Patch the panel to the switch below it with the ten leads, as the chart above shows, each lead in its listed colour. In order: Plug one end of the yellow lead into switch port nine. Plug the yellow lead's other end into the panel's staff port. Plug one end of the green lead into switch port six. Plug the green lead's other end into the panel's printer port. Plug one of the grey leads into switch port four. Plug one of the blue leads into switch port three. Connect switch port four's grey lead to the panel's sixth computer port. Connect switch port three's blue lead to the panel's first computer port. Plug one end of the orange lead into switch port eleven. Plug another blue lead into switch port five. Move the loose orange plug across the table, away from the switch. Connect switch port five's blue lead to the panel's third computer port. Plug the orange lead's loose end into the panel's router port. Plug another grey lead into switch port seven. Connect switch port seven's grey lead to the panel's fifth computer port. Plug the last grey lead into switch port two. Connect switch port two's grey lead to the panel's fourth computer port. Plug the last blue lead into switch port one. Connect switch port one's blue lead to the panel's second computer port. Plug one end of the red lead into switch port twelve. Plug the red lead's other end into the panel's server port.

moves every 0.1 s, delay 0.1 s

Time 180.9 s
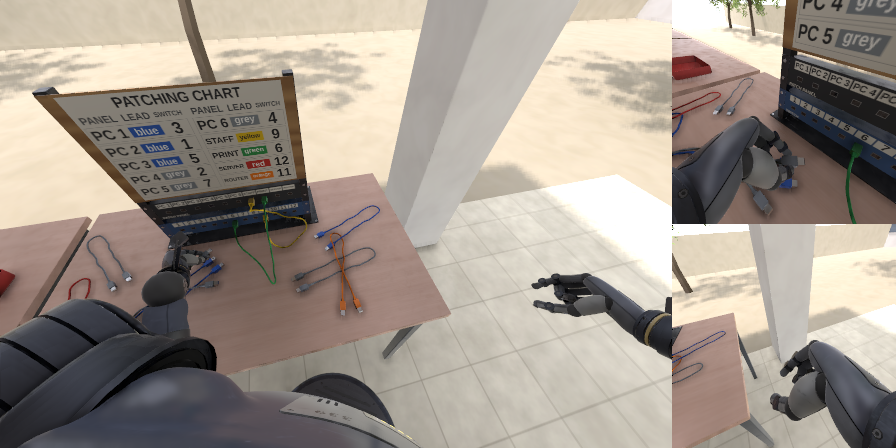C549 R611615301442577528543500590016t515525624i515569626m506543574r490540566l478539560e608610195 L400640339518575564596500473003t512466624i519442626m507455563r489457556l478458551e439628228 E518550

L500499518499482500500e503507531
L500500519499482501500e499505532
L501502519499481500500e495504533
L501503519499481500500e492502535
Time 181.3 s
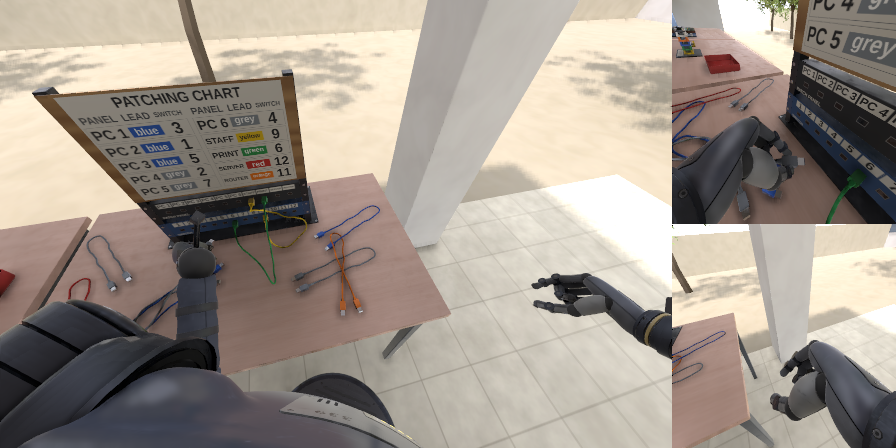C549 R611615301442577528543500590016t515525624i515569626m506543574r490540566l478539560e608610195 L400639347499576565600500501003t512466624i519442626m507455563r489457556l478458551e441631242 E518550

L499505521499485500500e487500533
L497508524500491500500e479497529
L495508522500496500500e477495523
L496504516e482495516
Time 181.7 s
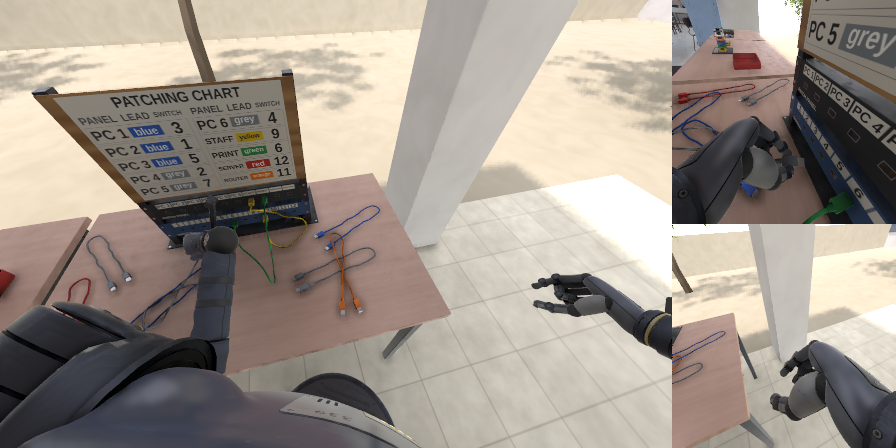C549 R611615301442577528543500590016t515525624i515569626m506543574r490540566l478539560e607610195 L399641357485576563597500523003t512466624i519442626m507455563r489457556l478458551e435631256 E518550

L498501510t507478492e490497510
L499500505e496499505
Le499499503
L500499501
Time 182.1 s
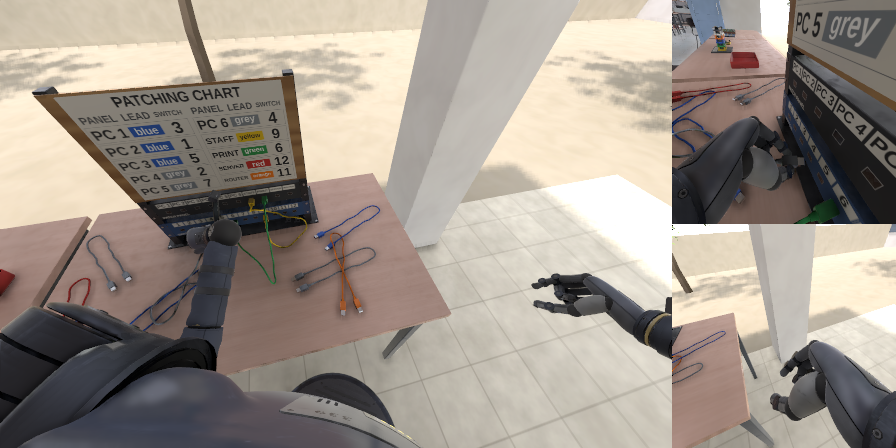C549 R611615301442577528543500590016t515525624i515569626m506543574r490540566l478539560e608610195 L398643362484576563597500524003t513466624i519442626m507455563r489457556l478458551e430630261 E518550

hold
hold
hold
hold
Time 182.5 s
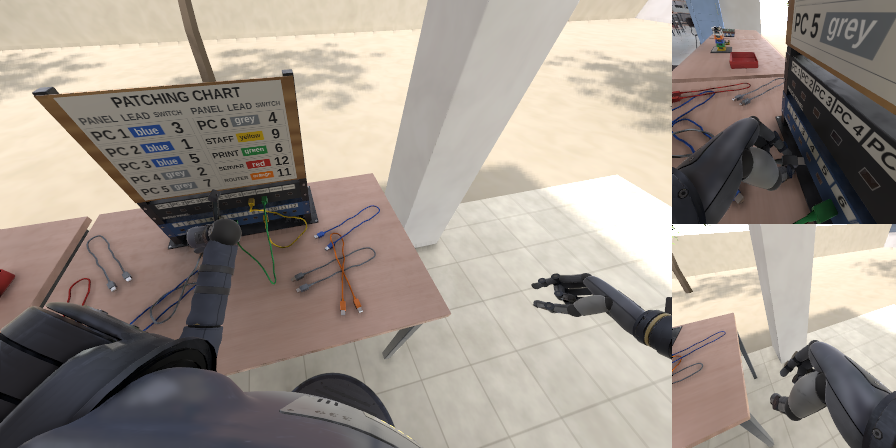C549 R611615301442577528543500590016t515525624i515569626m506543574r490540566l478539560e608610195 L398643362485576563597500524003t513466624i519442626m507455563r489457556l478458551e430630261 E518550

Lt505481493i500521491
Lt505482494i500519492
Lt505484494i496518492
Lt508486496
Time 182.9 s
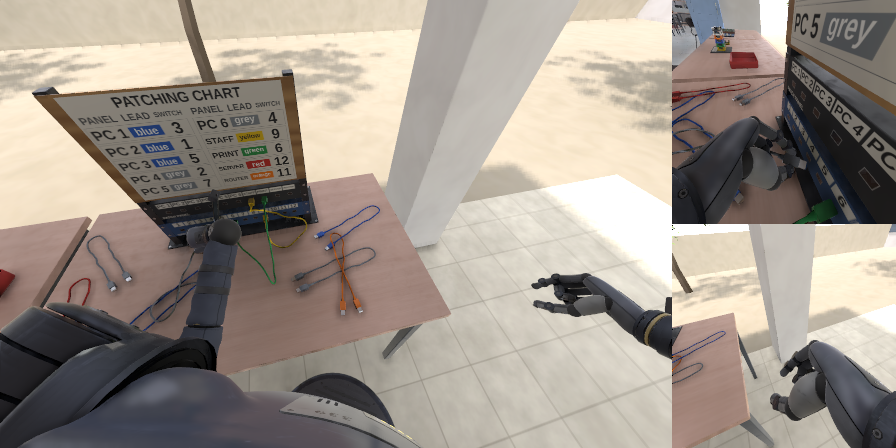C549 R611615301442577528543500590016t515525624i515569626m506543574r490540566l478539560e608610195 L398643362485576563597500524000t512465624i527445626m507455563r489457556l478458551e430630261 E518550

Li501516494
Lt506484495i503515494
Lt502484495i502514495
Lt501485495
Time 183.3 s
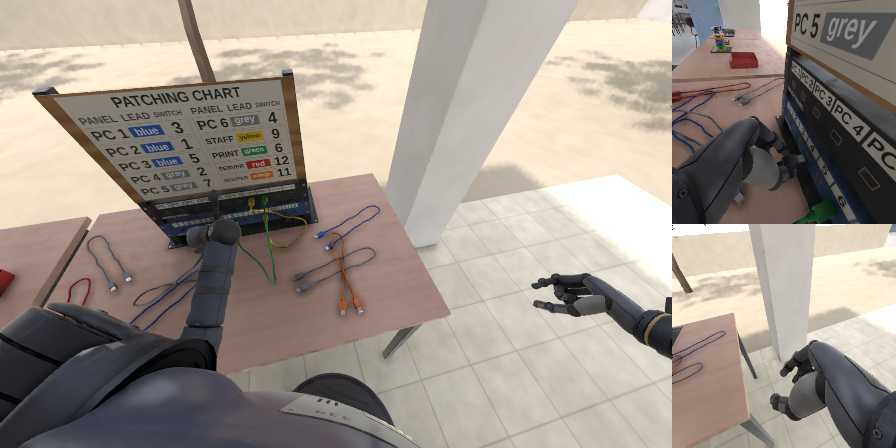C549 R611615301442577528543500590016t515525624i515569626m506543574r490540566l478539560e608610195 L398643362485576563597500524004t516468625i517442626m507455563r489457556l478458551e430630261 E518550

hold
Lt501485496
Lt501486496
hold
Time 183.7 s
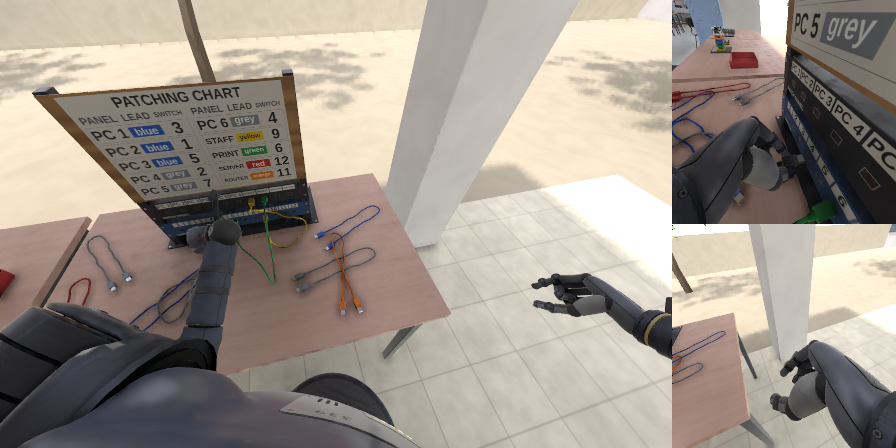C549 R611615301442577528543500590016t515525624i515569626m506543574r490540566l478539560e608610195 L398643362485576563597500524004t515468625i516442626m507455563r489457556l478458551e430630261 E518550

hold
Lt501486495
hold
Lt500486495i503515494
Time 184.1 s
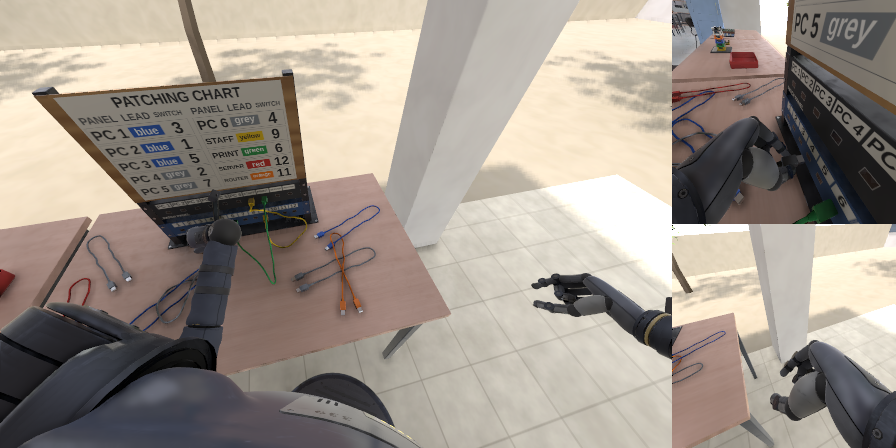C549 R611615301442577528543500590016t515525624i515569626m506543574r490540566l478539560e608610195 L398643362485576563597500524004t514468625i516442626m507455563r489457556l478458551e430630261 E518550

hold
hold
hold
hold
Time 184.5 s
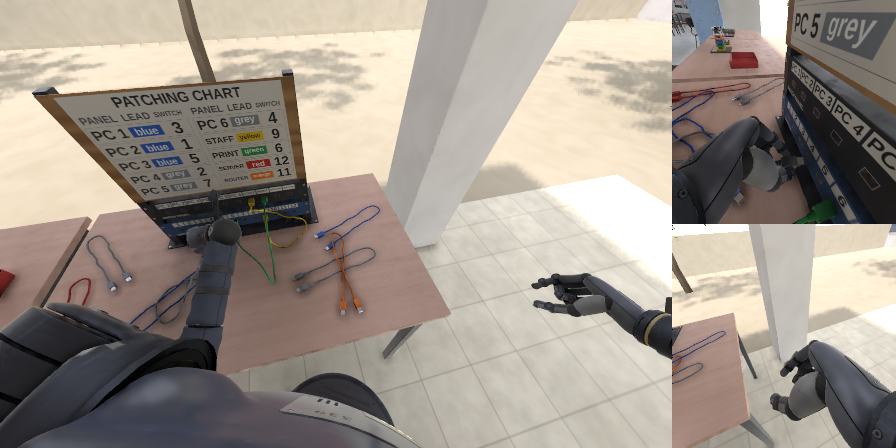C549 R611615301442577528543500590016t515525624i515569626m506543574r490540566l478539560e608610195 L398643362485576563597500524004t512468624i517443626m507455563r489457556l478458551e430630261 E518550

L500499501
L500497502500500499500
L499497502
L499499503
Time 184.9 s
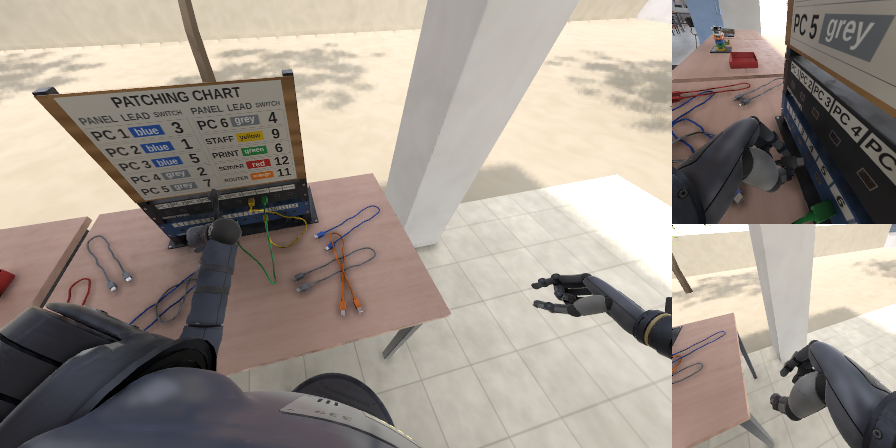C549 R611615301442577528543500590016t515525624i515569626m506543574r490540566l478539560e608610195 L398642363485577563597499524004t511468624i517443626m507455563r489457556l478458551e430630261 E518550

L499500504
L499500504
L499500505
L499500506
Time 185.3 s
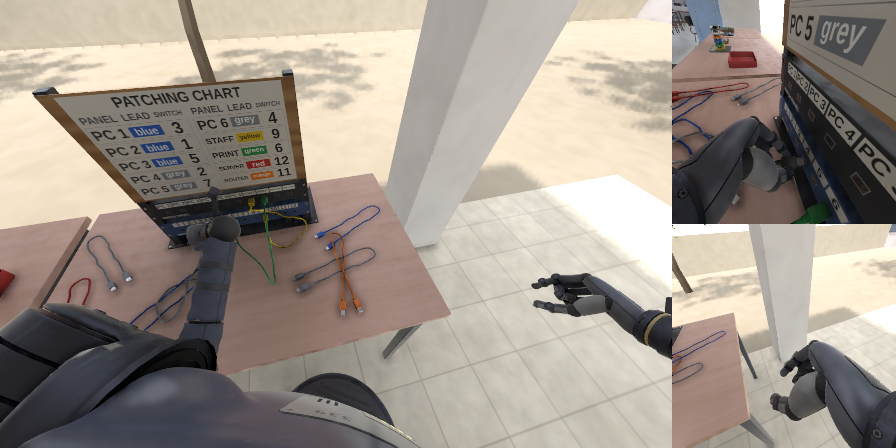C549 R611615301442577528543500590016t515525624i515569626m506543574r490540566l478539560e608610195 L397642364485577563597499524004t511468624i517443626m507455563r489457556l478458551e430629263 E518550

L500500506
L500500507
L501501507500500500500
Lt507488498
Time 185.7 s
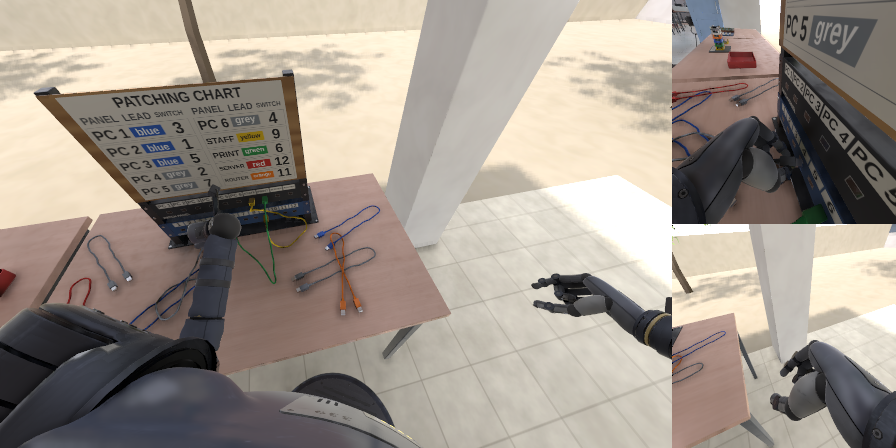C549 R611615301442577528543500590016t515525624i515569626m506543574r490540566l478539560e608610196 L397642366485577562597499524003t509466623i517442626m507455563r489457556l478458551e430629266 E518550

hold
L501501503
hold
hold
